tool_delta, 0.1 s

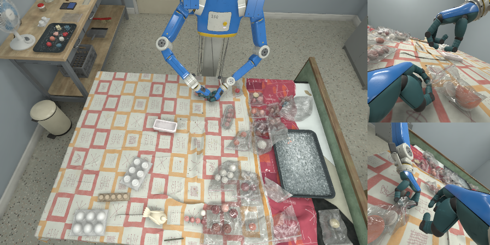R 146 1225 946, 4 99 11, 95 0 -31, 8, tips 17 30 105, 18 63 107, 6 44 74. L 177 1313 1003, -84 55 5, 6 0 100, 0, tips 17 -42 106, 21 -53 107, 6 -45 63. Base. Camera 2072, -1 86 51, 100 1 0

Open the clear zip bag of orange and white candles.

R530486500501494485501t500498501i499502501m500500501 L500500500t502491495i499507496m500500500 B500500500
